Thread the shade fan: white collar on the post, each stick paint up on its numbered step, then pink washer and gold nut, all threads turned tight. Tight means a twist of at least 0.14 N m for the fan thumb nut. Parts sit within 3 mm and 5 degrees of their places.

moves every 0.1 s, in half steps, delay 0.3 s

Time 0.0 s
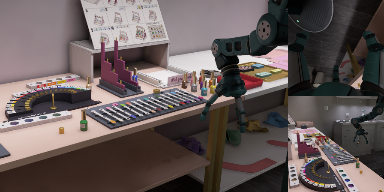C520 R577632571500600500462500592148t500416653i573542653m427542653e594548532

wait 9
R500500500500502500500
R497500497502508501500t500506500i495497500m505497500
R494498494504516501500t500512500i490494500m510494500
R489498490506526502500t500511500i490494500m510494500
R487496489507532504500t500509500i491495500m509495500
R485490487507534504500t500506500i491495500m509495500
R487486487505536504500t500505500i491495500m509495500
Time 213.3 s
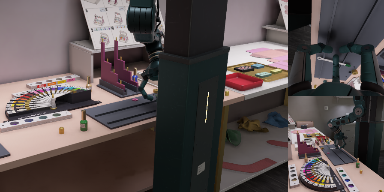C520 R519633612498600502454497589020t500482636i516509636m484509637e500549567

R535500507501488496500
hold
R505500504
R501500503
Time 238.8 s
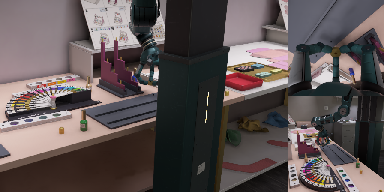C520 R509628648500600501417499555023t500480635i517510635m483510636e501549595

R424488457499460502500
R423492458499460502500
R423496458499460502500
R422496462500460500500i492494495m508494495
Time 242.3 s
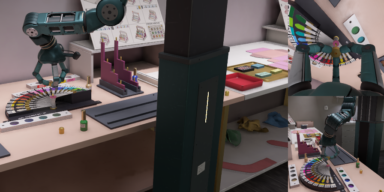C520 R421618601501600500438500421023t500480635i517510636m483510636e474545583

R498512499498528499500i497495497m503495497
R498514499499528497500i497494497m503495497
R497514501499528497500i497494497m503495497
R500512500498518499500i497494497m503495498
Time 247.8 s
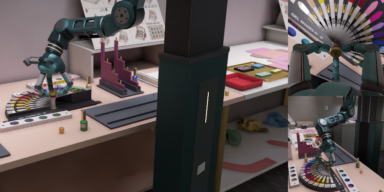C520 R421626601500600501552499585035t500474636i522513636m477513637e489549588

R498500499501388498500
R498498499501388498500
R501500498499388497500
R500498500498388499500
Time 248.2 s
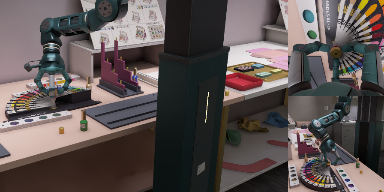C520 R421626601500600501474500597035t500474636i522513636m477513637e475544594

R500500500498390499500
R498500499500388500500
R501500498500388500500
R501500498500388500500
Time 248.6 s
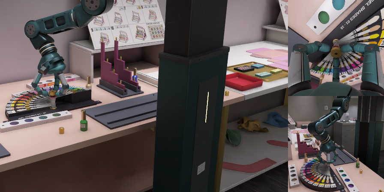C520 R421626601500600500408500539035t500474636i522513636m477513637e462539592

R501500498500388500500
R500500500500388500500
R502500501500388500500
R502500501502388501500
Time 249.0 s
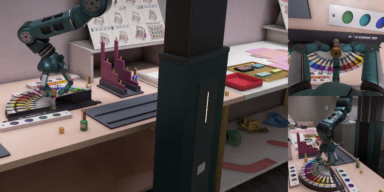C520 R421626601500600500408500460035t500474636i522513636m477513637e464541586

R503500499502388501500
R501500498500388500500
R502500501500388500500
R502500501500390500500
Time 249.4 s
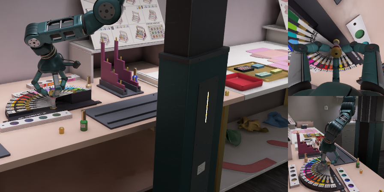C520 R421626601500600500465500406035t500474636i522513636m477513637e477546582

R502500501500390500500
R500500500500392500500
R502500501499398502500t500505500i496498501m504497500
R502500501499410502500
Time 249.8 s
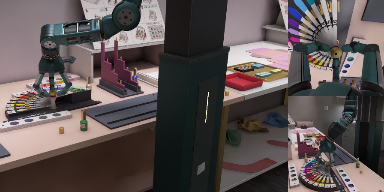C520 R421626601501600500534500406035t500474636i522513636m477513637e488549582

R500500500499420502500t500505500m505497500
R497500501500440500500t500504500i496497500m505497500
R499500502500468500500t500498500i499500500m505497500
Rt500500499i498499499m502499499
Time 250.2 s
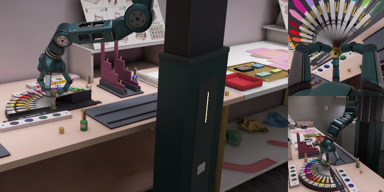C520 R421626600501600500590499456027t500478637i519511637m481511637e499550582

Rt500504497i493496495m507496495
R502502501500518500500t500508495i489493492m511494492
R502502501500548500500t500506496i491495493m509495493
R502500501500570500500t500505497i492495495
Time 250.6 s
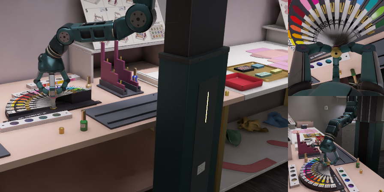C520 R421626601501600500595499469025t500478636i518510637m483510637e500550582

R502498501500584500500t500505497i491495494m509495494
R500498500502596501500t500506497m510494494
R500498500502608501500t500507496i489494493m512493492
R500498500500612500500t500508496
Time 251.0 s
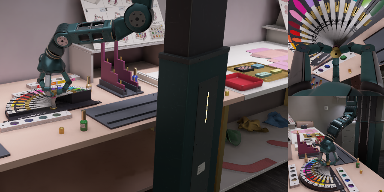C520 R421627601501600500578499438022t500480635i517510636m484510636e498550582

R500498500500612500500
R500498500500614500500i488494493
R500498500501614498500
R500498500501614498500
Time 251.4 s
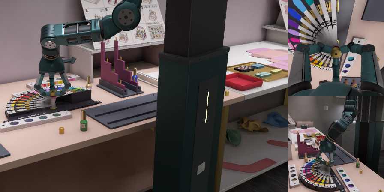C520 R421627601500600500504500400022t500480635i517510636m484509636e484548582

R500498500500614500500
R500498500500614500500
R500498500500612500500
R500498500500612500500
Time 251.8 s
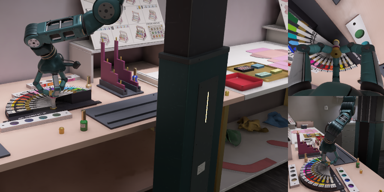C520 R421627601500600500429500429022t500480635i517510636m484509636e470543584

R500498500500612500500
R500498500500612500500
R499498502500614500500
R499498502500614500500
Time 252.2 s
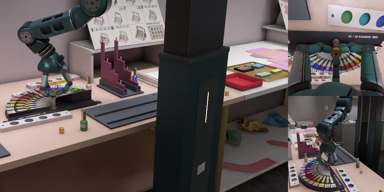C520 R421627601500600500400500492022t500480635i517510636m484509636e462540588

R499498502500614500500
R500498500500614500500
R500498500501614503500
R499498502501612503500
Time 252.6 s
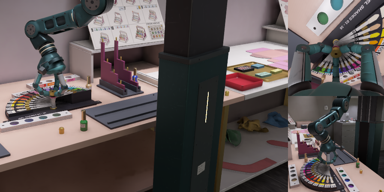C520 R421627601501600500426500567022t500480636i517510636m484509636e463539594

R499498502499612502500
R500498500500614500500
R500498500502614501500
R502498501502612501500t500507495i488494492
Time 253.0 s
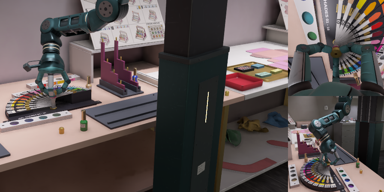C520 R421627601501600500508500600022t500480636i516510636m484509636e479546592

R502498501501610503500
R502498501501610503500
R502498501502604501500t500504498i493497496m507496496
R502498501500592500500t500501500i499500500m501499500
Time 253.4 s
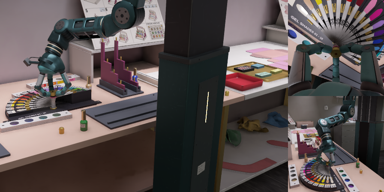C520 R421627601501600500578499563022t500480635i516510636m484509636e492549586

R502498501500582500500t500499500i501500500m499500500
R500500500502562501500t500499500i501501500
Rt500498499i502501499m499501499
R501500498500508500500t500497499i502501499m498501499
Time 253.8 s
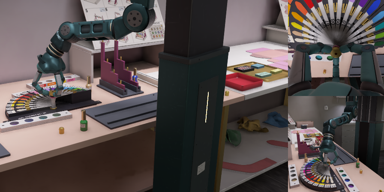C520 R421626601501600500600499500024t500479636i517510637m482510637e499550583

R500500500t500496500i505503499m495503499
Ri504502500
R500500500500500500500t500498501m497502500
R502500501499498502500
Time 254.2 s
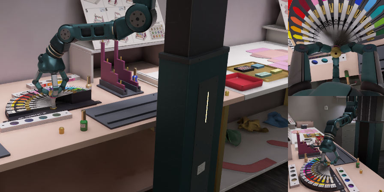C520 R421626601501600500599499486029t500477635i519511636m481511636e500550582

R502502501499494502500
R503502499500476500500
R501502498500450500500
R500500500500430500500
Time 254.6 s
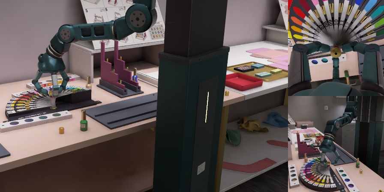C520 R421626601500600500599500488036t500474636i523513636m477513636e500550582

R497500501500416500500
R497500501500402500500
R497498501500394500500
R497498501500390500500
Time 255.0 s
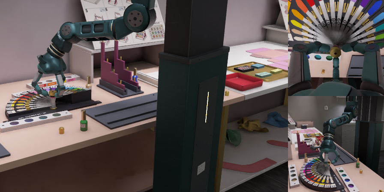C520 R422627601500600500597500525036t500474636i523513636m477513636e499550583

R497500501500388500500
R499500502498388499500
R499500502498388499500
R500500500500388500500
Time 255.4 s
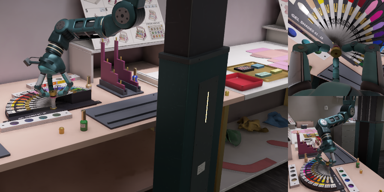C520 R421627601500600501544500590036t500474636i523513636m477513636e486548589

R500500500501388498500
R500498500501388498500
R498498499500388500500
R499500497500388500500
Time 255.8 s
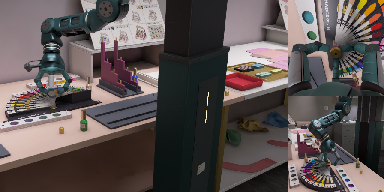C520 R421627601499600500466500594036t500474636i523513636m477513636e472543594

R499500497501388498500
R501500498501388498500
R500500500500388500500
R500500500500388500500
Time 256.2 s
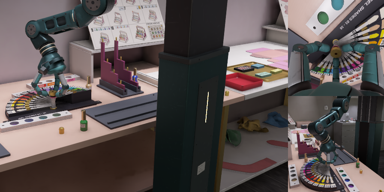C520 R421627601499600500413500549036t500474636i523513636m477513636e464540593

R500500500500388500500
R503500499500388500500
R503500499502388501500
R501500498502388501500
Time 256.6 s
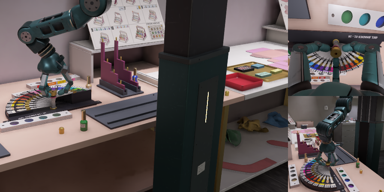C520 R421627601500600499404500471036t500474636i523513636m477513636e462539588

R500500500500388500500
R502500501500388500500
R502500501499390502500
R502500501499388502500
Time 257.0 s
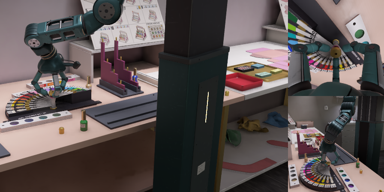C520 R421627601500600499465499406036t500474636i523513636m477513636e476546582

R502500501501390503500
R503500499501392503500
R503500499500398500500t500506500i496498500m504498500
R500500500500410500500
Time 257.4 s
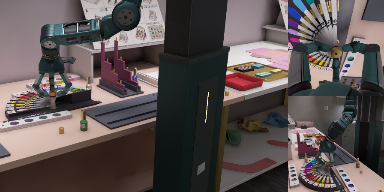C520 R421627601500600499543499410036t500474636i523513636m477513636e491549582

R499500502499420502500i496498500m504498500
R499500502499438502500t500499500i496498500m504498500
Ri496498500m504498500
R500500500500492500500i499499500m504498500
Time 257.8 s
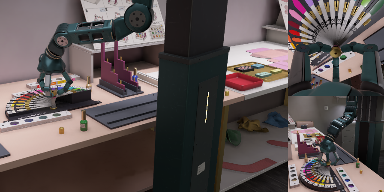C520 R421627600500600500589499455028t500479637i519511636m480511636e499550582

Rt500502498i498499498m503499498
R499500502500516500500t500506497i493496495m507496495
R499500502500546500500t500510495i488493492m511494492
R500500500500568500500i488493492m512493491
